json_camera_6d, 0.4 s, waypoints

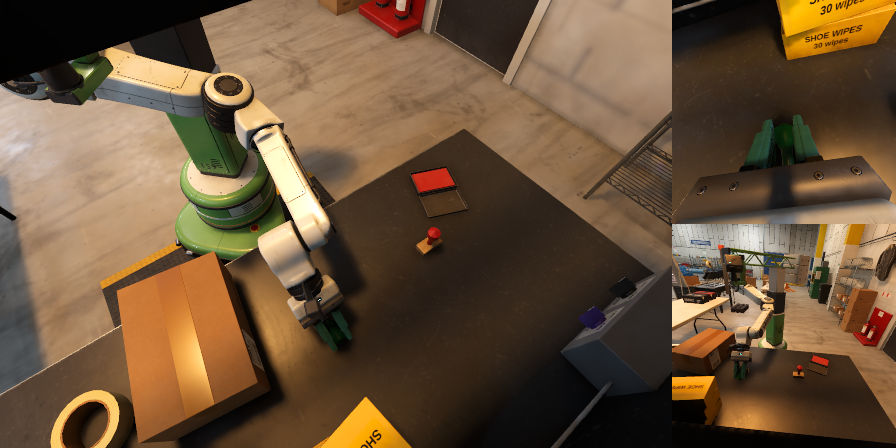R 6 230 670, 46 84 30, -82 53 -23, 26. Camera 713, -2 -53 -85
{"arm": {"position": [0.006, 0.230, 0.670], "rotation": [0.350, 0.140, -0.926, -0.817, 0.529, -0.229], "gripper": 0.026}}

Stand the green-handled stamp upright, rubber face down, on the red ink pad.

{"arm": {"position": [-0.008, 0.117, 0.706], "rotation": [0.565, -0.030, -0.825, -0.515, 0.768, -0.381], "gripper": 0.001}}
